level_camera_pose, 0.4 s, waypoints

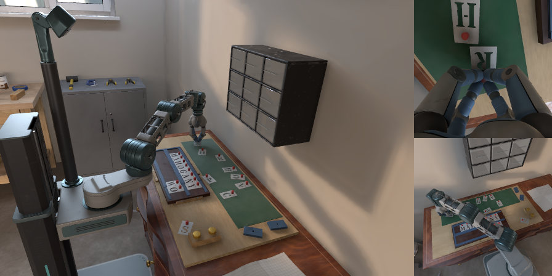R -24 713 1489, 3 100 4, -71 -1 70, 7, tips 0 -12 158, 13 0 158, 0 14 158, -13 0 157. Base. Camera 775, 2 43 90, 100 -4 0
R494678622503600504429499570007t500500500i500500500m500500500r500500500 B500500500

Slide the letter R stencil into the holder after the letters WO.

R492674601503600504439498580000t500510495i487500493m500486493r511500494
